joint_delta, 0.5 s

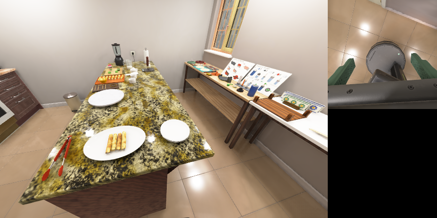R joints 53 8 87 0 80 2, 238 -347 308, 5 -7 -100, -82 -57 0, 110. Torso joints 435. Base. Head 86 36. Camera -165 86 652, 6 81 -59, 100 -7 0

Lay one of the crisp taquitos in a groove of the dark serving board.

B390470532 E500500
